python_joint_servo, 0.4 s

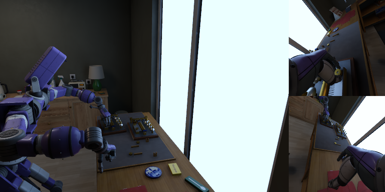R joints 116 82 -88 83 122 -71 -62, 470 -430 206, 0 0 -100, 54 84 0, 47, tips 15 4 124, 15 89 126, 7 43 74, -10 40 66. L joints 106 72 -99 91 117 -42 -55, 505 321 83, 3 0 -100, -56 83 -2, 17, tips 15 -31 124, 24 -63 125, 6 -62 125, -10 -43 56. Torso joints 418. Base. Camera 456 -1191 748, 25 93 -27, 97 -26 0
right.servo_j([2.017, 1.437, -1.539, 1.443, 2.126, -1.237, -1.091])
right.gripper.move(0.047)
right.move_thumb(0.015, 0.004, 0.124)
right.move_index(0.015, 0.089, 0.126)
right.move_middle(0.007, 0.043, 0.074)
right.move_ring(-0.010, 0.040, 0.066)
left.servo_j([1.855, 1.257, -1.728, 1.588, 2.044, -0.739, -0.955])
left.gripper.move(0.017)
left.move_thumb(0.015, -0.031, 0.124)
left.move_index(0.024, -0.063, 0.125)
left.move_middle(0.006, -0.062, 0.125)
left.move_ring(-0.010, -0.043, 0.056)
torso.move(0.418)
base.move(0.000, 0.000, 0.000)

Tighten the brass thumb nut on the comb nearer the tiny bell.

right.servo_j([2.019, 1.438, -1.537, 1.443, 2.126, -1.239, -1.090])
right.move_thumb(0.015, 0.005, 0.124)
right.move_index(0.015, 0.090, 0.126)
left.servo_j([1.829, 0.993, -1.632, 1.161, 2.217, -1.359, -1.802])
left.gripper.move(0.002)
left.move_thumb(0.016, -0.051, 0.117)
left.move_index(0.023, -0.054, 0.122)
left.move_middle(0.006, -0.053, 0.121)
torso.move(0.417)
